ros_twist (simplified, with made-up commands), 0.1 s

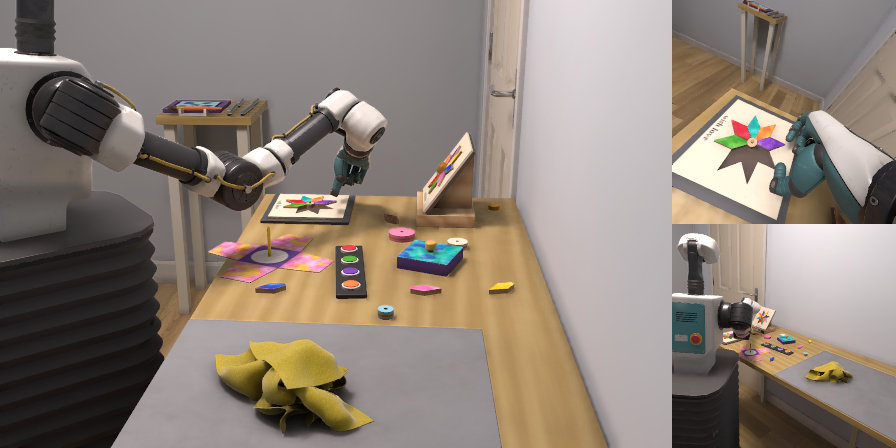R 645 -16 41, -25 21 -95, 65 76 0, 22, tips 17 21 106, 17 73 108, 6 43 74, -10 40 65, -22 41 58. Base. Camera -326 -1405 568, 54 77 -33, 82 -58 -1

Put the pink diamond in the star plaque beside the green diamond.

twist: {linear: {x: -0.014, y: -0.227, z: 0.050}, angular: {x: -0.15, y: -0.22, z: 0.23}}
gripper: {position: 0.022}
thumb: {thumb_x: 0.000, thumb_y: 0.000, thumb_z: 0.000}
index: {index_x: 0.000, index_y: 0.000, index_z: 0.000}
middle: {middle_x: 0.000, middle_y: 0.000, middle_z: 0.000}
ring: {ring_x: 0.000, ring_y: 0.000, ring_z: 0.000}
little: {little_x: 0.005, little_y: -0.010, little_z: 0.008}
cmd_vel: {linear: {x: 0.000, y: 0.000}, angular: {z: 0.00}}
